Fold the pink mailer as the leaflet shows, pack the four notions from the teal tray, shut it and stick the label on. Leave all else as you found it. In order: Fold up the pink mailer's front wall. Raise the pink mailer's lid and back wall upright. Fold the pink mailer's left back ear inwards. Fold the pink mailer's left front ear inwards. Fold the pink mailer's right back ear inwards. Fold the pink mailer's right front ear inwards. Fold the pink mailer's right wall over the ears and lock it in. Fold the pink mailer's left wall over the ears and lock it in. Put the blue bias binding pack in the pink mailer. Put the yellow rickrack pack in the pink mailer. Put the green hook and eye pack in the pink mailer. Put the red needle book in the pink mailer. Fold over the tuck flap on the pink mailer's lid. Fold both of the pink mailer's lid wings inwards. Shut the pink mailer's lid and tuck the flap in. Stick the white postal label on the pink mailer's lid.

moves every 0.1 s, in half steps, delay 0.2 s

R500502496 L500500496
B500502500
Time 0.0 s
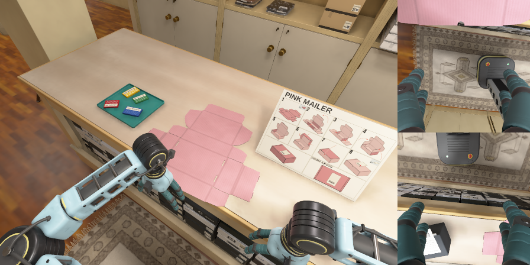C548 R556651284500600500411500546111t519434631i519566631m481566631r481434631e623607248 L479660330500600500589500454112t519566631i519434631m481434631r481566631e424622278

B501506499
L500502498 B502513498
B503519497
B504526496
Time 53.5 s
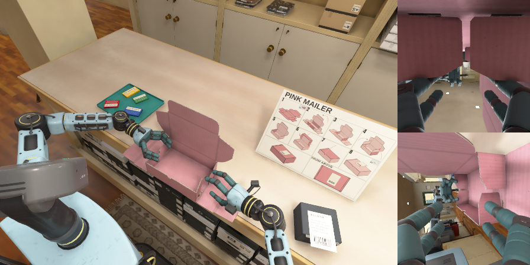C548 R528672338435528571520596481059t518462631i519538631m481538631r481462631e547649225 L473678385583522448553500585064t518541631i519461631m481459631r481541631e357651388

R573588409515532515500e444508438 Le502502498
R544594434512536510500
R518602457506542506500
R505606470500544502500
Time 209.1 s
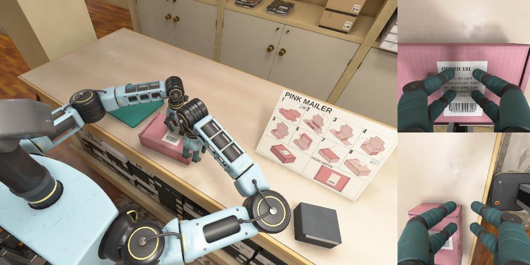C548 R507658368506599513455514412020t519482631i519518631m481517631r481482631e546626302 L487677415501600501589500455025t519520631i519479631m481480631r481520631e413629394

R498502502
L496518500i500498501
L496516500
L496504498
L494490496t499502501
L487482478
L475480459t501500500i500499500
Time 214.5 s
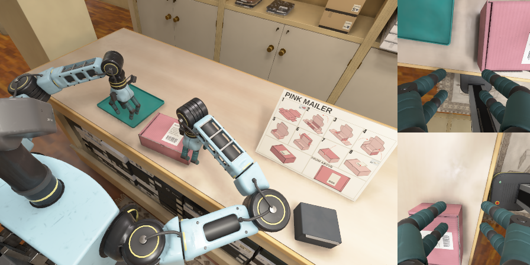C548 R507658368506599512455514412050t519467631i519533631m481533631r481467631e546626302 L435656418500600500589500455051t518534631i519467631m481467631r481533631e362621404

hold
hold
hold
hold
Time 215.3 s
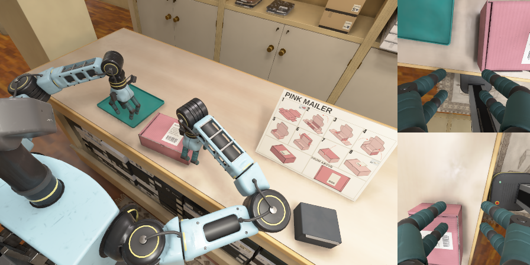C548 R507658368506599512455514412050t519467631i519533631m481533631r481467631e546626302 L435656418500600500589500455051t518534631i519467631m481467631r481533631e362621404

done
